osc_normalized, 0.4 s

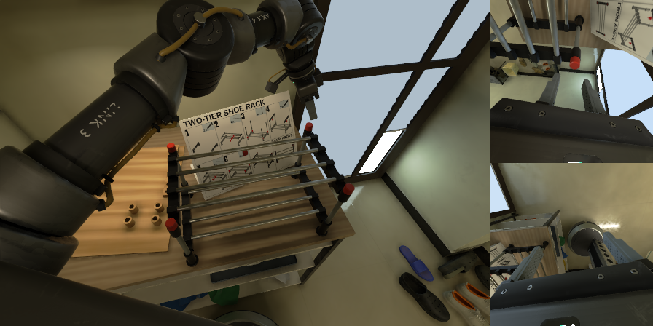R 383 -421 394, 0 0 -100, -84 -54 0, 110. L 693 -57 321, 11 -39 -91, 97 26 0, 40. Head 13 49. Camera 126 15 707, 64 14 -76, 22 -98 0

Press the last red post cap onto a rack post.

[0.000, 0.002, 0.001, 0.000, 0.000, 0.000, -1.00, -0.307, 0.436, 0.141, 0.000, 0.000, 0.000, 0.27, 0.000, 0.000]
